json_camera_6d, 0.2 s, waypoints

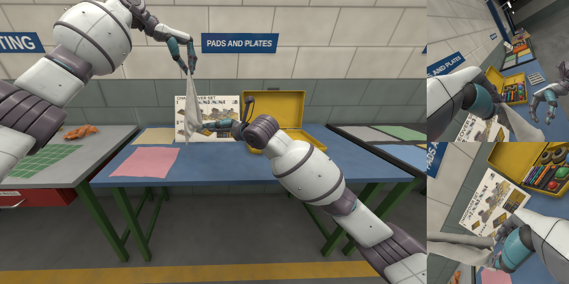R -16 -69 625, -92 -4 38, 38 -7 92, 37, tips 21 31 153, 30 87 154, 6 88 154. L -98 -290 580, 27 83 50, -88 42 -23, 0, tips 20 -52 153, 34 -61 155, 7 -61 155. Base. Camera 1300, 0 -88 -48
{"right": {"position": [-0.016, -0.069, 0.625], "rotation": [0.013, -0.997, -0.079, 0.385, -0.068, 0.921], "gripper": 0.037, "thumb": [0.021, 0.031, 0.153], "index": [0.030, 0.087, 0.154], "middle": [0.006, 0.088, 0.154]}, "left": {"position": [-0.098, -0.290, 0.580], "rotation": [0.398, 0.374, -0.838, -0.877, 0.424, -0.227], "gripper": 0.000, "thumb": [0.020, -0.052, 0.153], "index": [0.034, -0.061, 0.155], "middle": [0.007, -0.061, 0.155]}, "base": [0.000, 0.000, 0.000]}

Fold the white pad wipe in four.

{"right": {"position": [-0.036, -0.069, 0.634], "rotation": [0.014, -0.997, -0.079, 0.386, -0.068, 0.920], "gripper": 0.032, "thumb": [0.022, 0.037, 0.152], "index": [0.030, 0.082, 0.154], "middle": [0.006, 0.086, 0.154]}, "left": {"position": [-0.098, -0.290, 0.580], "rotation": [0.398, 0.373, -0.838, -0.877, 0.424, -0.227], "gripper": 0.000, "thumb": [0.025, -0.079, 0.142], "index": [0.028, -0.043, 0.147], "middle": [0.007, -0.052, 0.150]}, "base": [0.000, 0.000, 0.000]}
